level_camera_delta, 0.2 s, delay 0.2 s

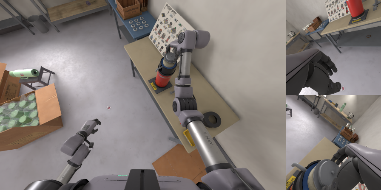R 196 520 480, 0 100 0, -47 0 88, 65, tips 16 5 124, 24 85 125, 5 85 125, -12 43 56, -28 40 50. L -338 751 23, 0 100 0, -17 0 -98, 26, tips 15 -26 124, 22 -67 125, 5 -68 125, -11 -40 66, -27 -38 60. Base. Camera 924, 0 94 35, 100 0 0

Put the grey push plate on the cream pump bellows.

R498510499500500500485t502520499i499490500m500491499r500500500l500500500 L500500500t500499500i500500500r500500500l500500500 B500500500
